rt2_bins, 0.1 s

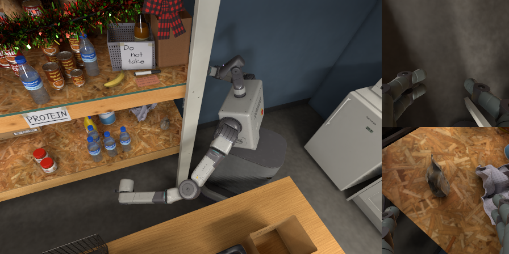R 572 -14 844, 24 51 -83, 96 -3 26, 126, tips 0 -75 146, 12 74 147, -12 74 147. L 596 604 492, 18 -12 -98, 39 -90 18, 53, tips 0 36 146, 12 -34 147, -12 -35 147. Camera 104 1048 1937, 19 -62 -76, -91 -39 10

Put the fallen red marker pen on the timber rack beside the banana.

0 128 128 128 128 128 128 0 128 128 128 128 128 128 128 128 128 123 129 110 128 132 138 148 128 128 128 128 128 128 128 128 128
